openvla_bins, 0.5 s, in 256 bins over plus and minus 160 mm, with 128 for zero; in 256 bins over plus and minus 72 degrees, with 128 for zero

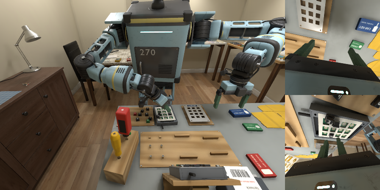R 132 74 711, 56 59 59, -46 -37 81, 26. L 410 49 617, 2 85 53, 100 -2 -1, 110. Base. Camera 510, -3 -85 -53

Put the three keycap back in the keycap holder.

101 136 121 95 44 127 61 128 128 128 128 128 128 255 128 128 128
